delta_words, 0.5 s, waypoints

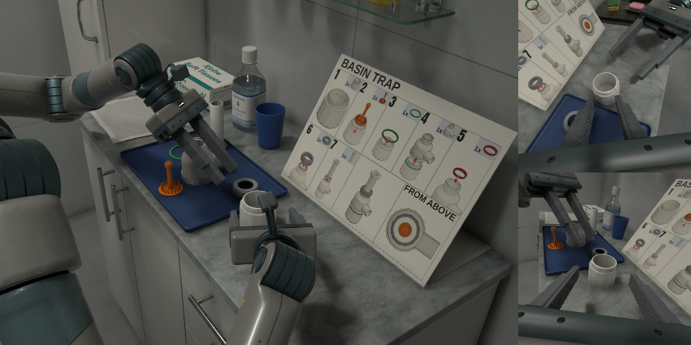R 19 583 756, -9 35 93, 100 -1 10, 95. L -58 559 869, 64 70 -31, -44 0 -90, 41. Base. Camera 660, 1 54 84, 100 -2 0

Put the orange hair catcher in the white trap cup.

R left 6 down 21 away 24 tipaway 2 tipleft 1 L left 108 up 7 away 62 tipaway 0 close 1 B500500500
